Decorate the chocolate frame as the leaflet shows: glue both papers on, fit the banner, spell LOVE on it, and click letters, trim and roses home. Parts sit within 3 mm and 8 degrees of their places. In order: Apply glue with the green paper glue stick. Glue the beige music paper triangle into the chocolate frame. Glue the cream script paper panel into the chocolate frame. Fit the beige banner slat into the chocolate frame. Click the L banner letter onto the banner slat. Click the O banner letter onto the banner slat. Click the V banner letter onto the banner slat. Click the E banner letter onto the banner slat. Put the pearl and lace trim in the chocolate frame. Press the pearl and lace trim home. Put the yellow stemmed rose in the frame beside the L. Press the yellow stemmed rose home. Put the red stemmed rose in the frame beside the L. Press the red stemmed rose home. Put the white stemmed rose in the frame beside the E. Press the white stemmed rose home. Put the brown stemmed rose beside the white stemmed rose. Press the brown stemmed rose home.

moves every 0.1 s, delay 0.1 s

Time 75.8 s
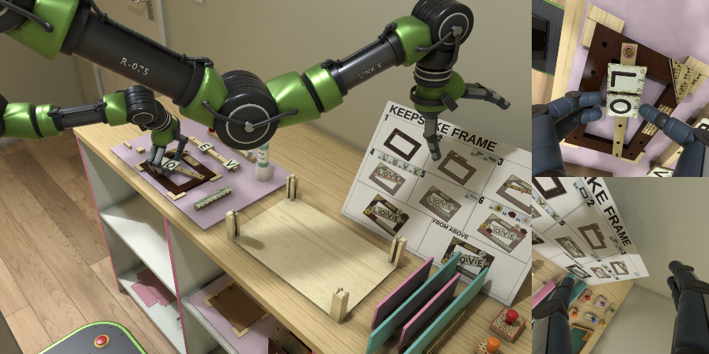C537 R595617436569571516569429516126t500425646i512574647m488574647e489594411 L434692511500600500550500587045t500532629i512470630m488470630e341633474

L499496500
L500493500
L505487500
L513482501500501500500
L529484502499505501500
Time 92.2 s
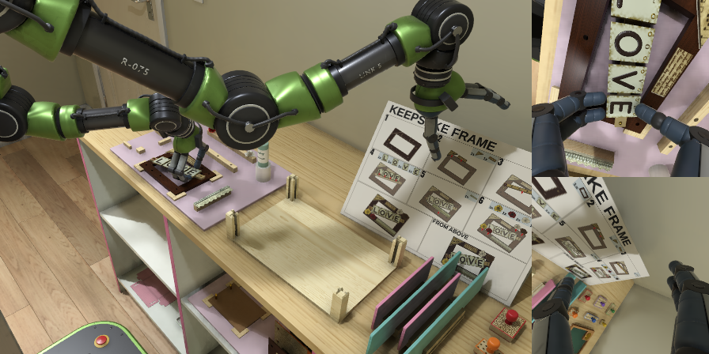C537 R595617436569571516569429516126t500425646i512574647m488574647e489594411 L449692502500600500549500587035t500526628i512474631m488474631e355632476

L499497500
hold
L499493499i500499500m500499500
L500487498t500500501
L503484494500496500500
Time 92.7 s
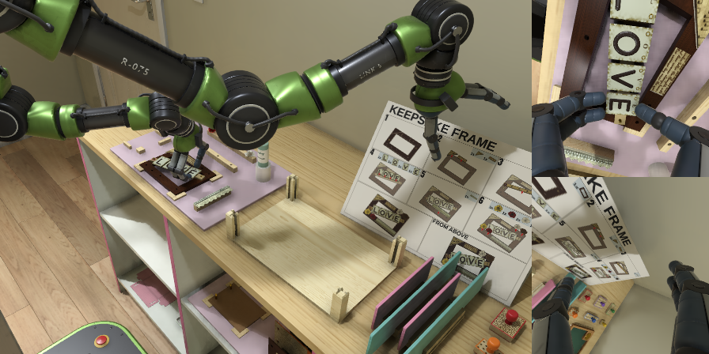C537 R595617436569571516569429516126t500425646i512574647m488574647e489594411 L450691502500600500549500587036t500527628i512474631m488474631e355632476

L507485488499488500500
L511490482499480500500i500501500m500501500
L514494478498473499500
L515498477498468499500
L515499477498466499500
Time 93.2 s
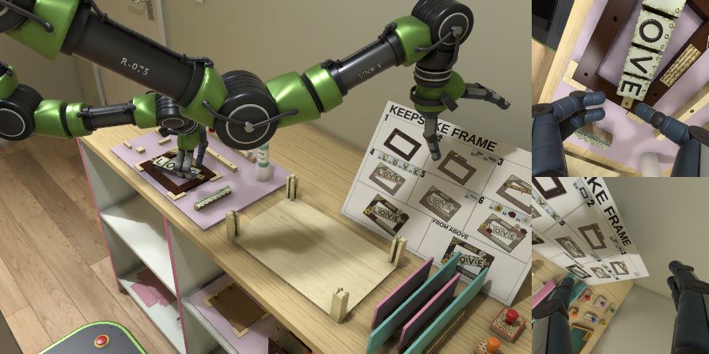C537 R595617436569571516569429516126t500425646i512574647m488574647e489594411 L453686496501600498530501596036t500527629i512474631m488474631e360631475

L515499477498465500500
L515499477497465500500
L515499477497465500500
L514499477497466500500
L514499477497466500500
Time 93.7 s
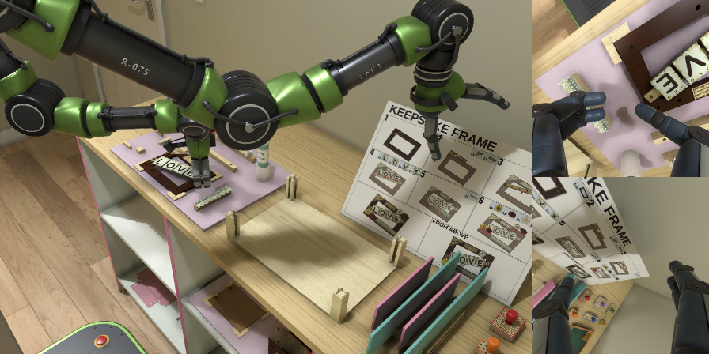C537 R595617436569571516569429516126t500425646i512574647m488574647e489594411 L460687487503600496482505598035t500527629i512474631m488474631e373626473

L514499477497466500500
L514499478497467500500
L512499479498469500500
L509499484498476500500
L505499490499485500500
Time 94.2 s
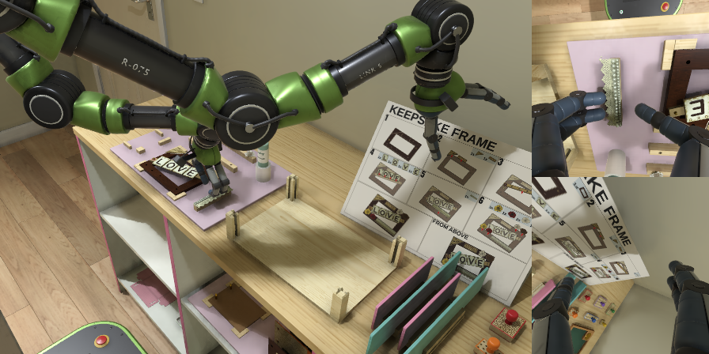C537 R595617436569571516569429516126t500425646i512574647m488574647e489594411 L466687477505600494441508580035t500527629i512474631m488474631e386620471

hold
hold
hold
hold
L499505500
L499510500499500499500
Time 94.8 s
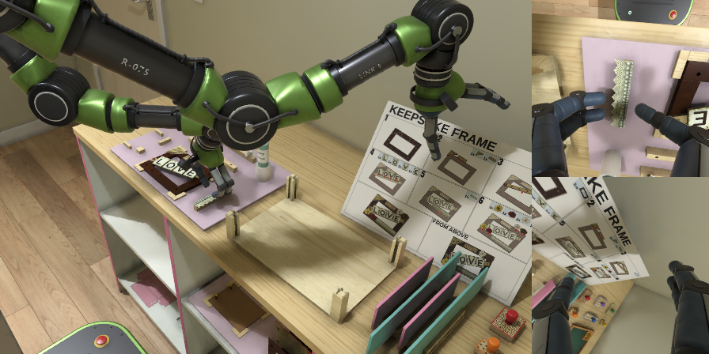C537 R594617436569571516569429516126t500425646i512574647m488574647e489594411 L467687476506600494433508574035t500527629i512474631m488474631e389618471

L498514499
L498512500
L498508500
L498504500500500500500
hold
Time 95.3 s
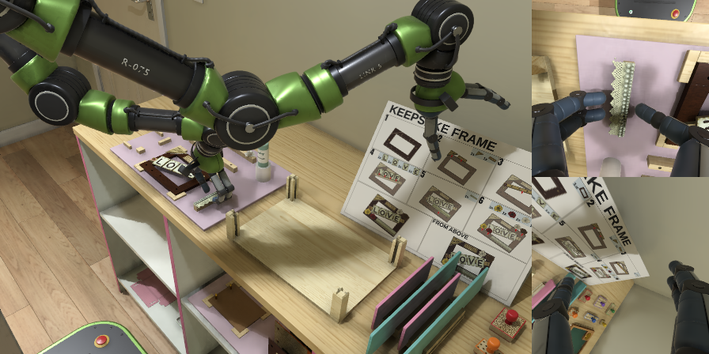C537 R595617436569571516569429516126t500425646i512574647m488574647e489594411 L467691476506600493433509574035t500527629i512474631m488474631e389618471

hold
hold
L499499500
Lt500495500i500505499m500506499
hold
Lt500495500i500505500m500505500
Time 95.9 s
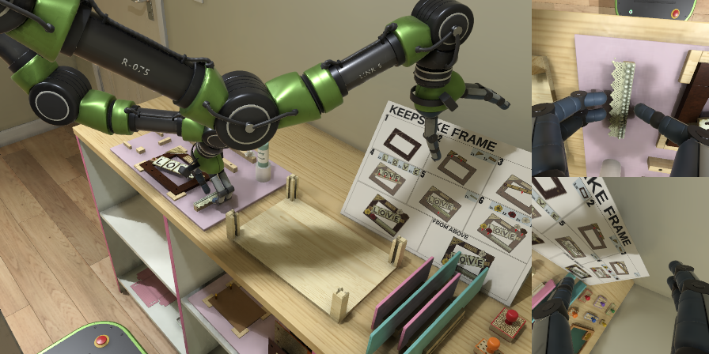C537 R595617436569571516569429516126t500425646i512574647m488574647e489594411 L467691476506600493433509574030t500524629i512477631m488477631e390618471

Lt500495500i500505500m500505500
Lt500495500i500505500m500505500
Lt500495500i500505500m500505500
Lt500495500i500505500m500505500
Lt500499499i500500499m500501499
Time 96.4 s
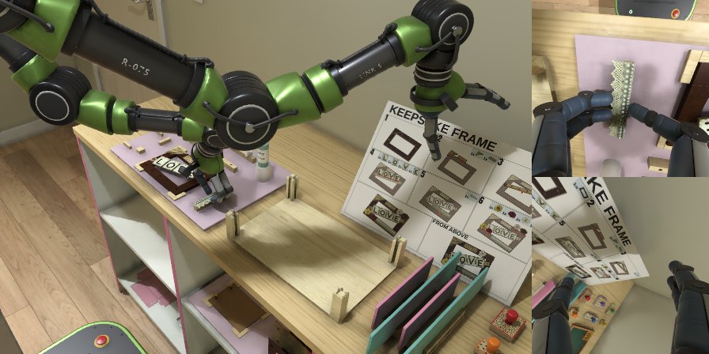C537 R595617436569571516569429516126t500425646i512574647m488574647e489594411 L467691476506600493433509574018t500518630i512483631m488483631e390618471

Lt500498498i500502498m500503498
Lt500496497i500504497m500504497
Lt500495497m500505497
Lt500495498i500505498
hold
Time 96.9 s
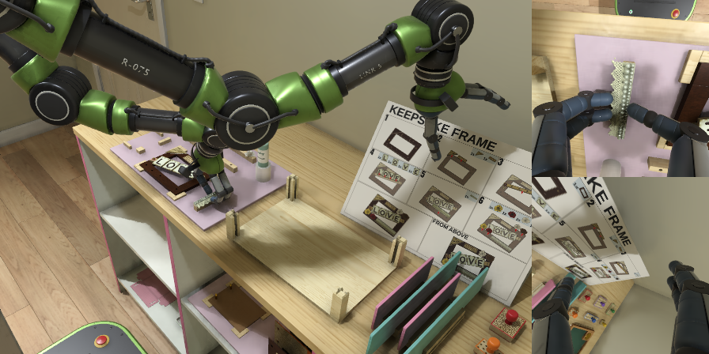C537 R595617436569571516569429516126t500425646i512574647m488574647e489594411 L467691476506600493433509574017t500517628i512483631m488483631e390618471

Lt500496499
hold
hold
L496490501
L493483503500501500500
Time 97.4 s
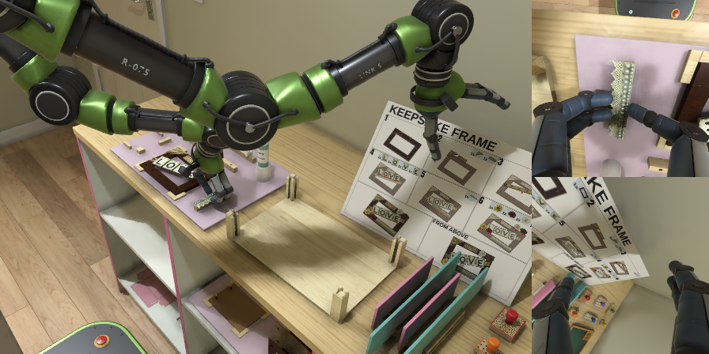C537 R595617436569571516569429516126t500425646i512574647m488574647e489594411 L467691476506600493433509574017t500516629i512483631m488483631e390618471

L489482505500506500500
L485486507499512500500
L483492508499519500500
L482496509498523500500
L481498510498525500500
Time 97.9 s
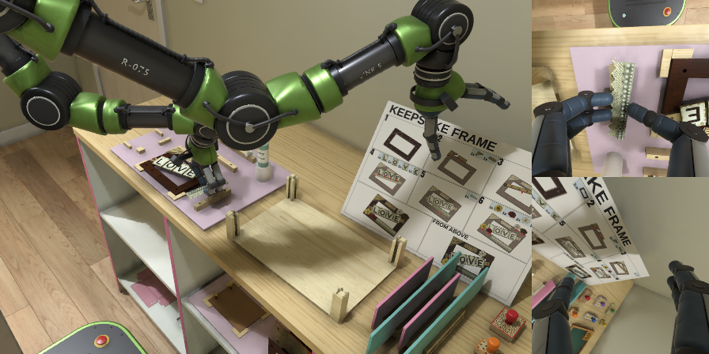C537 R594617436569571516569429516126t500425646i512574647m488574647e489594411 L462686478505599491444510582017t500516629i512483631m488483631e384621472

L481499510498526500500
L481499510499526500500
L481500510499526500500
L481500509499526500500
L481500509498526500500
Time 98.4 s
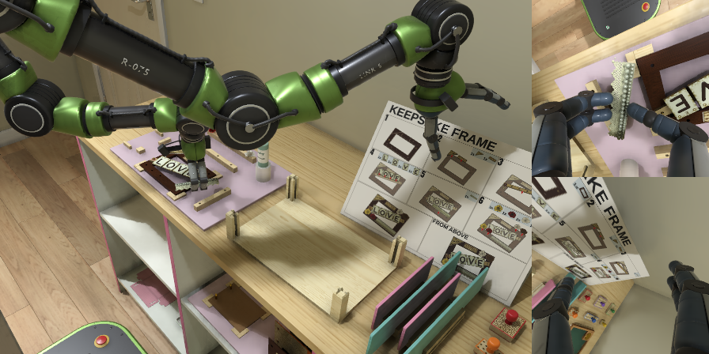C537 R595617436569571516569429516126t500425646i512574647m488574647e489594411 L455686482501599488476512596017t500516629i512483631m488483631e373626473

L481499509498527500500
L481499510498527500500
L481499510499526499500
L481500509499526499500
L481500509498526499500i500506497m500506497
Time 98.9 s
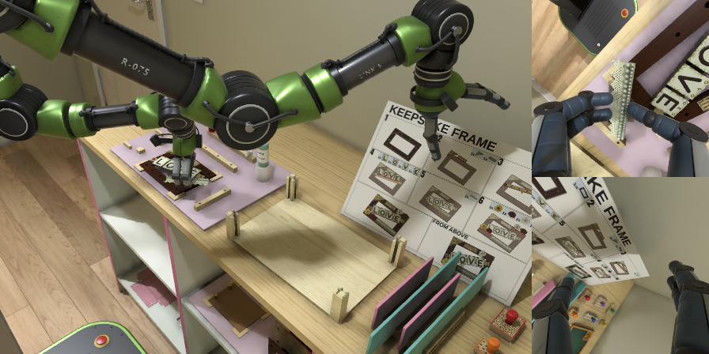C537 R595617436569571516569429516126t500425646i512574647m488574647e489594411 L448686485496599486513515598017t500516629i512483631m488483631e363630474

L482499509498526500500
L482499509498526500500
L481499509499526500500
L481500510498526500500
L482500509498526500500
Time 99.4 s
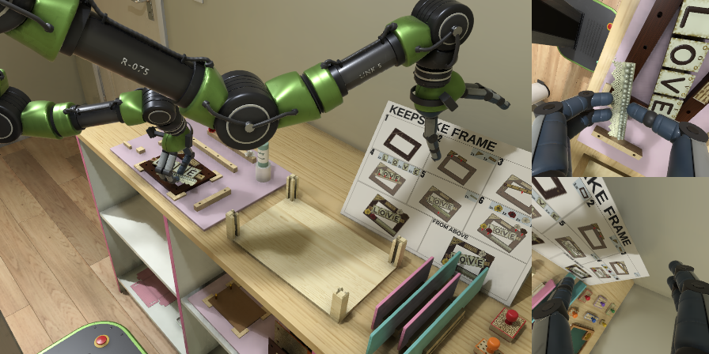C537 R595617436569571516569429516126t500425646i512574647m488574647e489594411 L441686489490598486547517587017t500516629i512483631m488483631e353632475

L484500508498526500500
L487501506498525499500
L487506506499518499500
L487511506
L489511505500504500500t500497499
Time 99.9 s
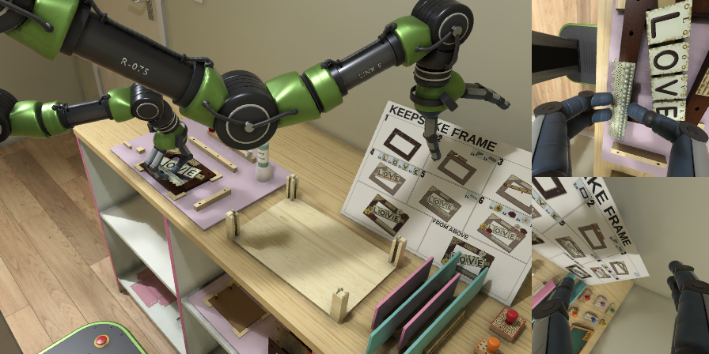C537 R595617436569571516569429516126t500425646i512574647m488574647e489594411 L436687492486598487572519567017t500516629i512483631m488483631e346633475

L493507503
hold
hold
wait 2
L498503500
L498506500501501501500
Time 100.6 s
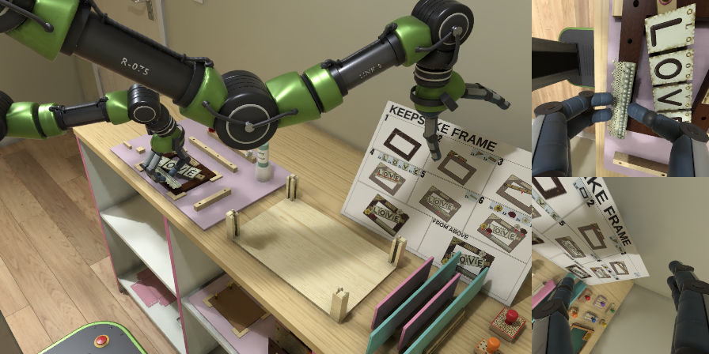C537 R595617436569571516569429516126t500425646i512574647m488574647e489594411 L434690493486598487573519566017t500517629i512483631m488483631e343633475

L498507500
L498507500
hold
hold
hold
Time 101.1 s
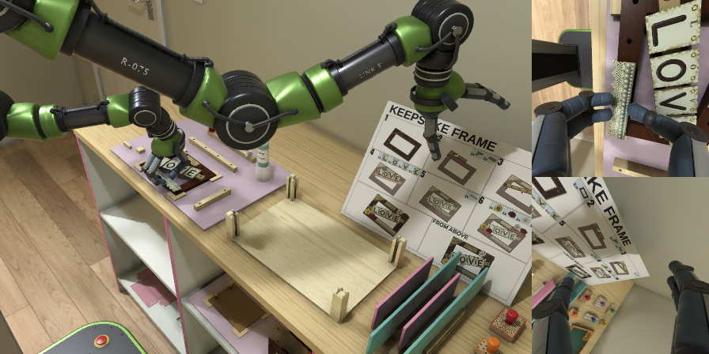C537 R595617436569571516569429516126t500425646i512574647m488574647e489594411 L434692493485598488573519565017t500517629i512483631m488483631e343633475

hold
Lt500497499i500504497m500504497
Lt500499500i500501499m500502499
Lt500501500i500499500m500499500
Lt500502500i500498500m500498500
Lt500503500i500496500m500496500
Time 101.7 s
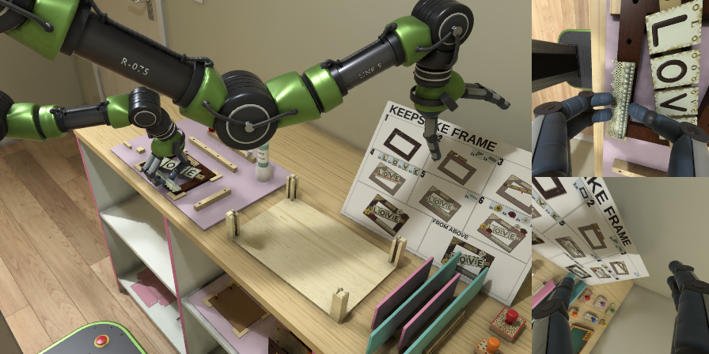C537 R595617436569571516569429516126t500425646i512574647m488574647e489594411 L434692493485598488573519565018t500518629i512483631m488483631e343633475

Lt500504500i500495500m500495500
Lt500505500i500495500m500495500
hold
hold
hold
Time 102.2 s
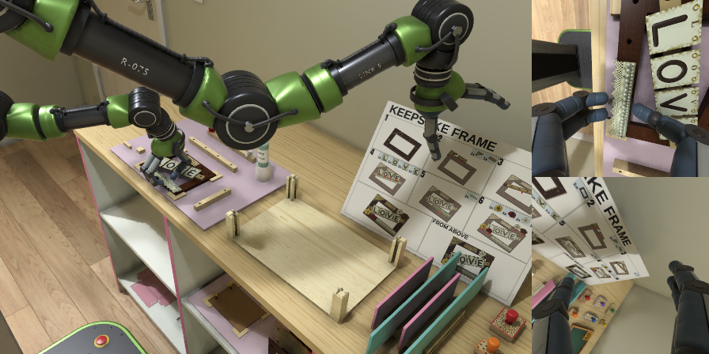C537 R595617436569571516569429516126t500425646i512574647m488574647e489594411 L433692493485598488573519565030t500524629i512477631m488477631e343633475

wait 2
L499499500
hold
L499498500501500499500
L499494500504500495500
L497491499507500491500
L493492495509500488500
L489495491509500488500
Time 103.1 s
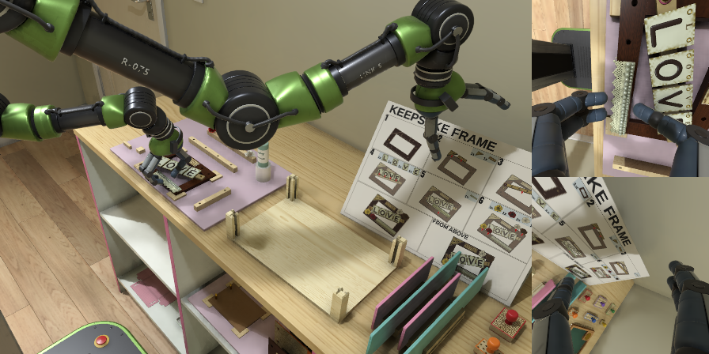C537 R595617436569571516569429516126t500425646i512574647m488574647e489594411 L434691493490599493574512566031t500524629i512476631m488476631e341633474

L488499490507500491500
L490502492
L494506496
L497508498
L498507499
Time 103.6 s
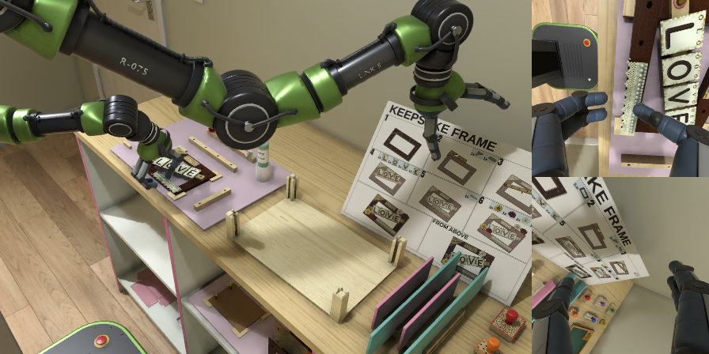C537 R594617436569571516569429516126t500425646i512574647m488574647e489594411 L431691491500600500575500566031t500524629i512476631m488476631e331633474

hold
L497504499t500501501
hold
hold
Lt500501502
L498499500t500506502i500496500m500496500
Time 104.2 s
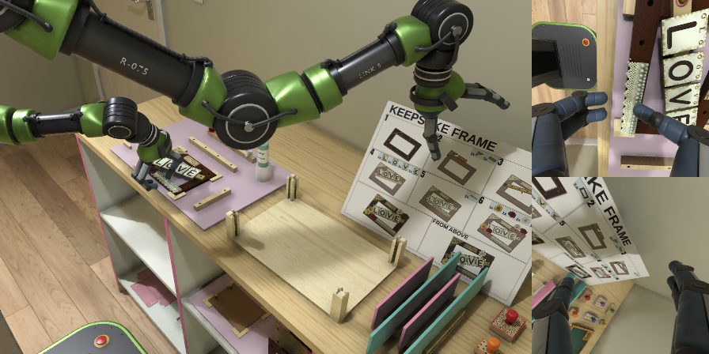C537 R594617436569571516569429516126t500425646i512574647m488574647e489594411 L431691491501600501575499567031t500524628i512476631m488476631e331632474

L499491501t500507502
L503484504499499500500t500508502
L509479510500497500500t500504501
L518481518500494500500t500500499
L528488527500490500500t500498499
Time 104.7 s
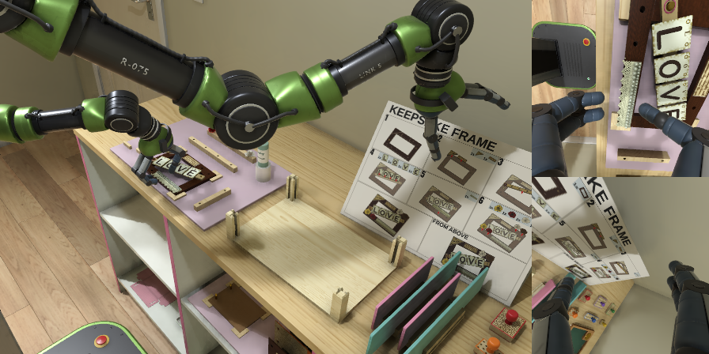C537 R595617436569571516569429516126t500425646i512574647m488574647e489594411 L432687492500600500574500568042t500532630i512472631m488473631e332633473

L537494536500486500500
L545498544500482500500
L550498549500480500500t500499500
L552498551500479500500
L552498552501479500500
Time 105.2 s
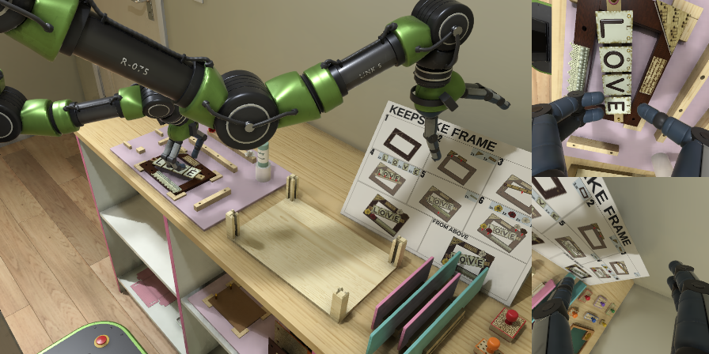C537 R595617436569571516569429516126t500425646i512574647m488574647e489594411 L449685507500600499558501582040t500529630i512472631m488473631e351632476

L552498551501479500500
L552498551501479499500
L551498549501480499500
L545498544501482499500
L536498536501486499500
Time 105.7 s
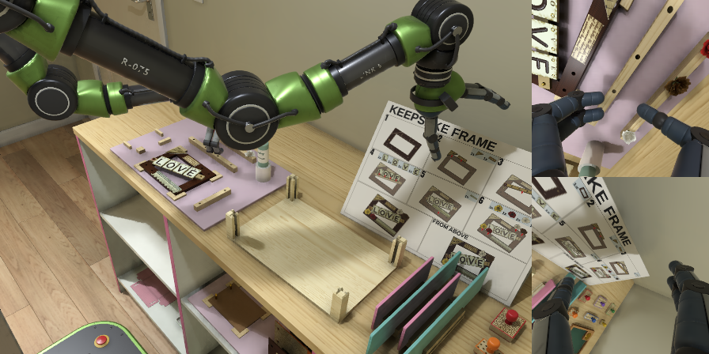C537 R595617436569571516569429516126t500425646i512574647m488574647e489594411 L471685527500600500532501595040t500529630i512472631m488473631e379623485

L523498524500490500500
L512498513
hold
hold
hold
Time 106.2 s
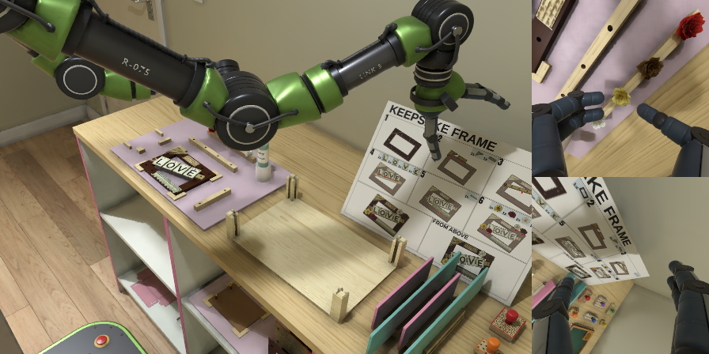C537 R595617436569571516569429516126t500425646i512574647m488574647e489594411 L479685535499600499521501598040t500529630i512472631m488473631e394613492

hold
L498507500501500499500
L498513500
L498517500
L498515500
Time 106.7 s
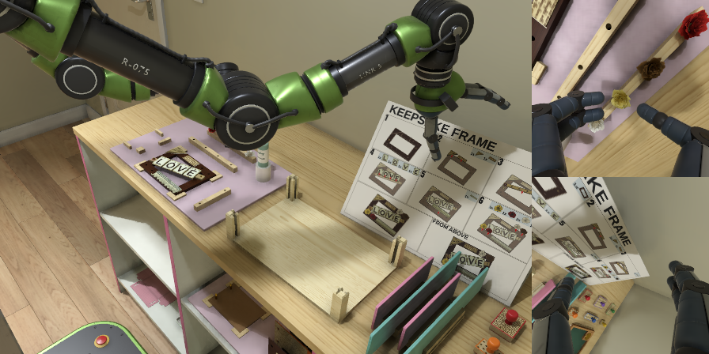C537 R595617436569571516569429516126t500425646i512574647m488574647e489594411 L479688535500600500521500598040t500529630i512472631m488473631e394613492

L498510500
hold
hold
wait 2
Lt500495500i500505500m500505500
hold
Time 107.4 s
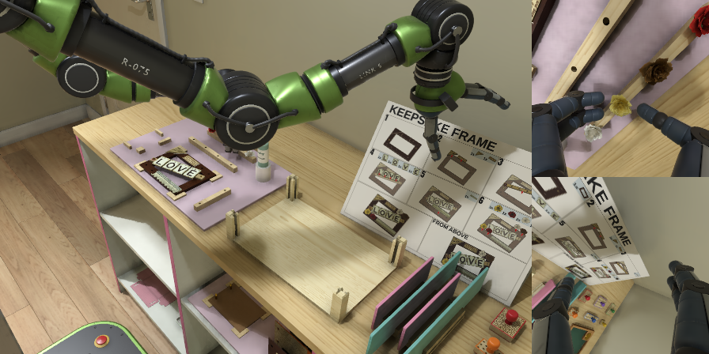C537 R595617436569571516569429516126t500425646i512574647m488574647e489594411 L479691535500600500521500598040t500529630i512472631m488473631e395612492

Lt500495500i500505500m500505500
Lt500495500i500505500m500505500
Lt500495500i500505500m500505500
Lt500495500i500505500m500505500
Lt500497500i500505500m500505500
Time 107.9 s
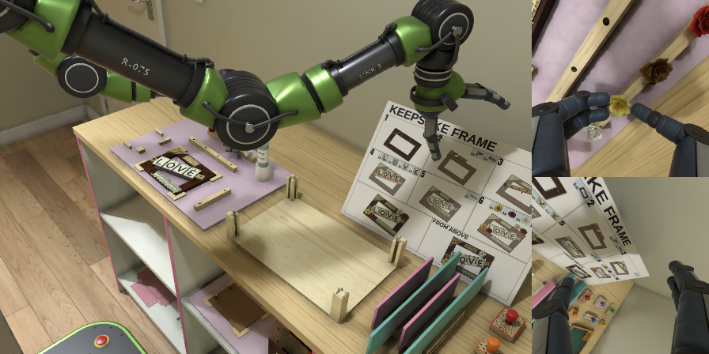C537 R595617436569571516569429516126t500425646i512574647m488574647e489594411 L479691535500600500521500598024t500521629i512480631m488480631e395612492

Lt500501500i500501500m500505500
Lm500505499
Lt500497499i500503499m500501499
Lt500491496i500505497m500503498
Lt500490495i500506497m500504498
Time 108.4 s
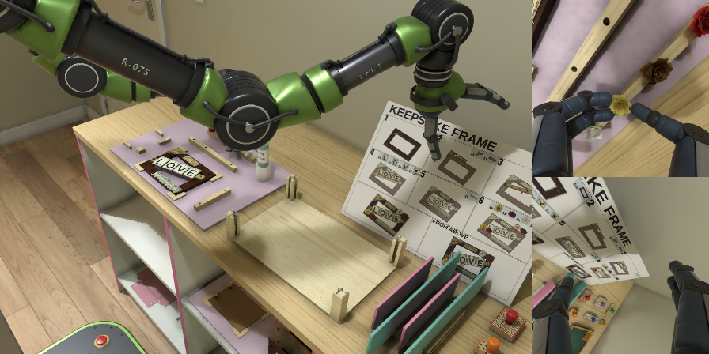C537 R595617436569571516569429516126t500425646i512574647m488574647e489594411 L479691535500600500521500598021t500521630i512482631m488485631e395612492

Li500506497
Lm500505497
Lt500493497i500507497
hold
Lm500506497
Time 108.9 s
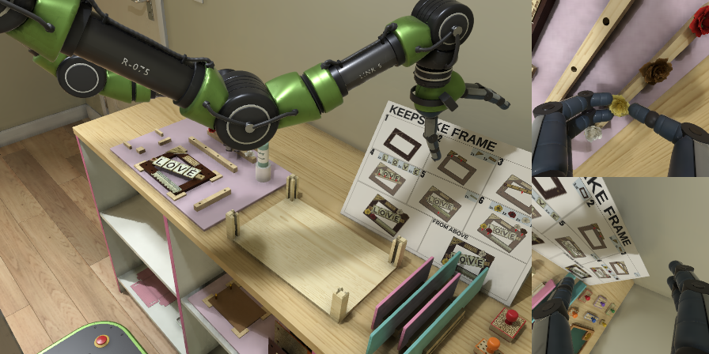C537 R595617436569571516569429516126t500425646i512574647m488574647e489594411 L479691535500600500521500598018t500518628i512482631m488485631e395612492

hold
Lt500492497
hold
L497494499t500492496
L495486498i500508496m500507496
L484481494
L466482488t500491496
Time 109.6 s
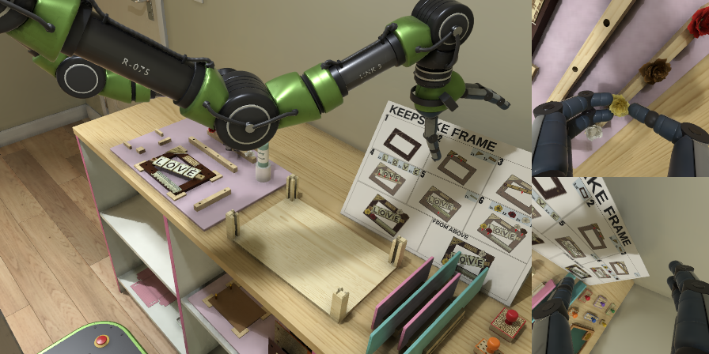C537 R595617436569571516569430516126t500425646i512574647m488574647e489594411 L479690535500600500521500598018t500518629i512483631m488485631e394613492

L449487482m500508496
L436493478500499500500
L429497476500498500500i500508496m500508495
L426499474
L426500474499498500500
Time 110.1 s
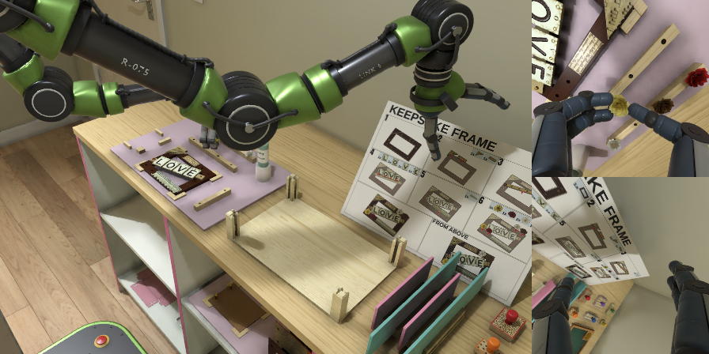C537 R594617436569571516569429516126t500425646i512574647m488574647e489594411 L460685529501600501520499598017t500518628i512483630m488485631e373626485

L426500474499498501500
L427499474499498501500
L428499475500498501500
L436499478
L448500482
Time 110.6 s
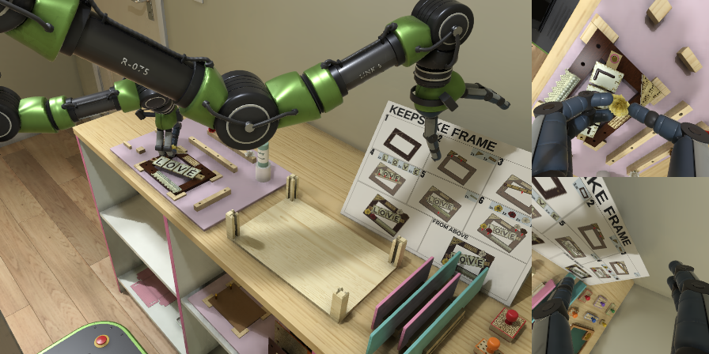C537 R595617436569571516569429516126t500425646i512574647m488574647e489594411 L431685519501600500517500598017t500518628i512483630m488485631e345633476

L465500488
L480500493
L491500497499499500500
hold
hold
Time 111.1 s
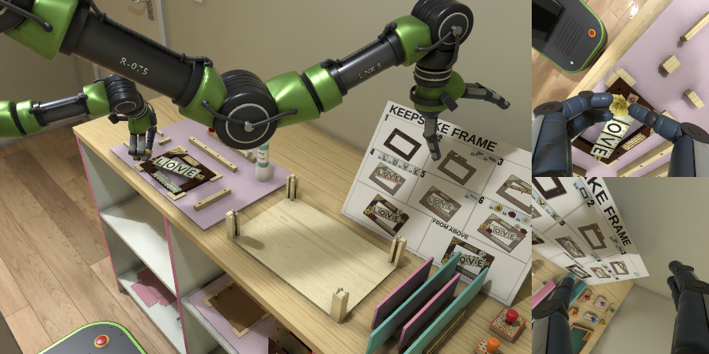C537 R594617436569571516569429516126t500425646i512574647m488574647e489594411 L418685514500600500517500599017t500518628i512483630m488485631e332633472

hold
hold
hold
L496507500
L494514500
L493517500
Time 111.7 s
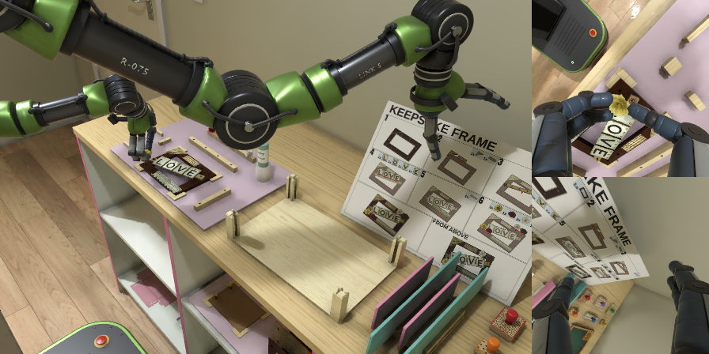C537 R594617436569571516569429516126t500425646i512574647m488574647e489594411 L417686514500600500516500599017t500518628i512483630m488485631e331633472

L495514500501500500500
L497510500
L498508500
hold
hold
